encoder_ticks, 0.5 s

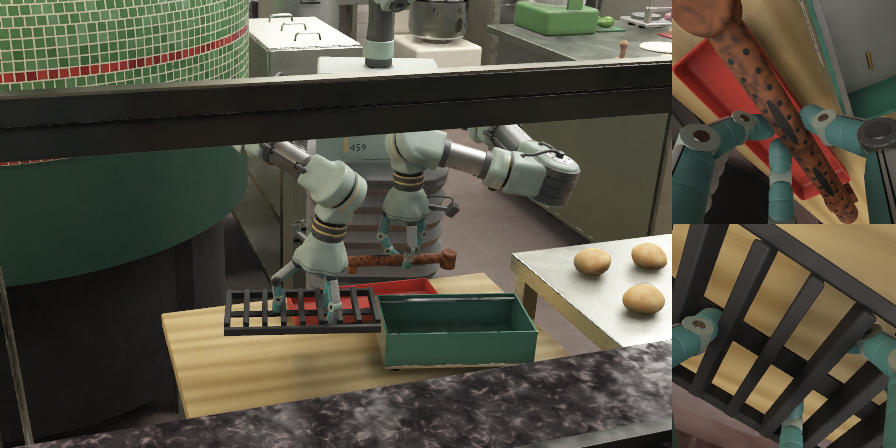R joints 102 16 -114 71 -112 101 107, 598 -145 124, 1 -21 -98, -6 98 -21, 78, tips 0 -54 146, 32 29 145, -33 29 145. L joints 81 20 -75 118 -141 131 58, 398 41 139, 1 0 -100, 99 17 1, 18, tips 0 21 147, 10 -10 144, -11 -10 144. Torso joints 354. Base. Camera 1940 -129 862, -92 2 -39, 1 100 2
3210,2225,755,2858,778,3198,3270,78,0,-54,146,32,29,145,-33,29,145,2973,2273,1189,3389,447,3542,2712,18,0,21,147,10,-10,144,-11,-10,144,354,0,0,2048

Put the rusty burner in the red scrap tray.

3212,2226,758,2862,776,3196,3274,63,0,-17,138,-1,-1,128,1,0,128,2912,2138,1118,3395,394,3503,2919,3,0,7,141,1,0,138,-4,-2,139,356,0,0,2048
